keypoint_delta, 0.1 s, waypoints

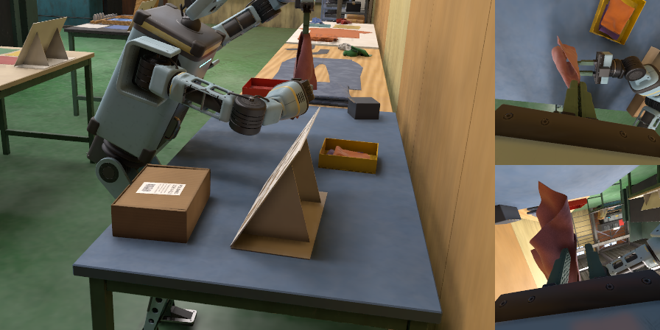R 179 460 2089, -8 18 98, -100 0 -8, 26. L 219 248 2124, -2 99 -17, -14 -17 -98, 2. Base. Camera 662, 1 34 94, 100 -3 0

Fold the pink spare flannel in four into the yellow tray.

R499500502486500498518500502 L499500500500498496501500505 B500500500
